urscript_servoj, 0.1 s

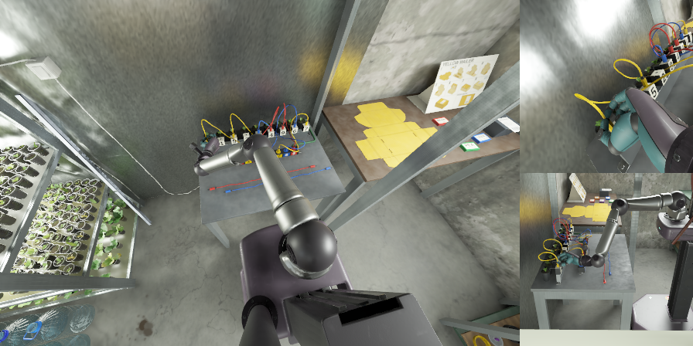R joints -10 95 47 60 21 -76 20, 754 279 116, 88 36 -32, 42 -90 15, 0, tips 20 36 105, 20 52 107, 6 45 63, -10 43 56, -22 42 51. Torso joints 745. Base. Head -12 58. Camera 7 138 856, 52 -11 -85, -21 -98 0
servoj([-0.1701, 1.6516, 0.8136, 1.0474, 0.3682, -1.3189, 0.3504])
rq_move(255)
set_thumb([0.020, 0.036, 0.105])
set_index([0.020, 0.052, 0.107])
set_middle([0.006, 0.045, 0.063])
set_ring([-0.010, 0.043, 0.056])
set_little([-0.022, 0.042, 0.051])
set_torso([0.745])
set_base([0.000, 0.000, 0.0000])
set_head([-0.2166, 1.0129])

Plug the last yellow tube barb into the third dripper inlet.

servoj([-0.1634, 1.6390, 0.8134, 1.0601, 0.3787, -1.3104, 0.3387])
rq_move(247)
set_thumb([0.017, 0.031, 0.106])
set_index([0.018, 0.062, 0.107])
set_middle([0.006, 0.045, 0.070])
set_ring([-0.010, 0.040, 0.062])
set_little([-0.021, 0.039, 0.058])
set_torso([0.744])
set_base([0.000, 0.000, 0.0003])
